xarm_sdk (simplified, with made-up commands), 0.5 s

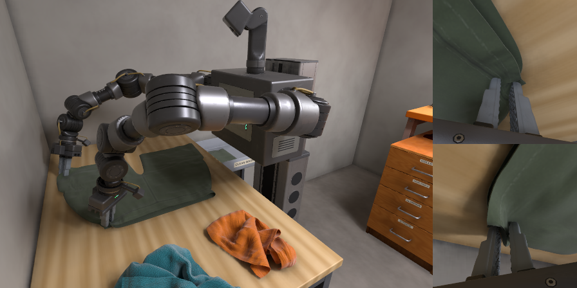R 717 -381 817, 30 30 -90, -71 71 0, 12. L 595 18 817, 18 -18 -97, 71 70 0, 13. Base. Camera 593 695 1320, -45 -80 -39, -87 49 0
right.set_servo_cartesian([717.3, -381.2, 817.3, 179.9, 25.3, -135.2])
right.set_gripper_position(93)
left.set_servo_cartesian([595.4, 17.9, 817.1, 179.8, 15.1, 134.3])
left.set_gripper_position(97)
base.move(0.0, 0.0, 0.0)

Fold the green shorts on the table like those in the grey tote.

right.set_servo_cartesian([713.1, -378.3, 813.1, 180.0, 24.9, -135.2])
right.set_gripper_position(4)
left.set_servo_cartesian([591.7, 14.0, 814.0, 180.2, 15.3, 134.4])
left.set_gripper_position(4)
base.move(0.1, 0.0, 0.0)
